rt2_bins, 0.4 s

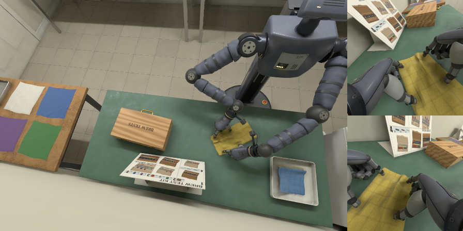R 459 -268 813, 33 19 -93, 51 -86 0, 66, tips 15 -7 123, 15 104 124, 6 43 75, -10 40 66, -21 39 59. L 544 -206 813, -32 -20 -93, -50 87 -1, 66, tips 15 7 123, 15 -104 124, 7 -43 75, -10 -40 66, -21 -39 60. Base. Camera 782 -423 1960, -33 -15 -93, -16 98 -10

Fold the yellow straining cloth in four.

0 128 128 132 127 127 128 79 128 128 128 128 128 128 128 128 128 128 128 128 128 128 128 128 129 132 128 128 128 86 128 128 128 128 128 128 128 128 128 128 128 128 128 128 128 128 128 128
